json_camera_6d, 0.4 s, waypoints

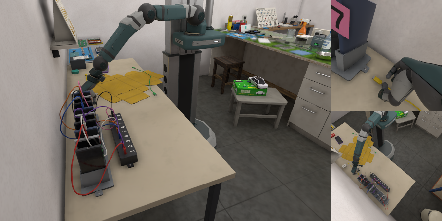R -409 -18 1084, 12 92 37, -94 23 -25, 6, tips 18 32 107, 18 63 108, 6 43 74. Base. Camera 556, 0 -86 -51
{"arm": {"position": [-0.409, -0.018, 1.084], "rotation": [0.318, 0.321, -0.892, -0.940, 0.229, -0.252], "gripper": 0.006, "thumb": [0.018, 0.032, 0.107], "index": [0.018, 0.063, 0.108], "middle": [0.006, 0.043, 0.074]}, "base": [0.000, 0.000, 0.000]}

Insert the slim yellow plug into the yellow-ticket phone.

{"arm": {"position": [-0.409, -0.001, 1.092], "rotation": [0.314, 0.327, -0.891, -0.942, 0.222, -0.250], "gripper": 0.006, "thumb": [0.018, 0.031, 0.106], "index": [0.018, 0.064, 0.107], "middle": [0.006, 0.043, 0.074]}, "base": [0.000, 0.000, 0.000]}
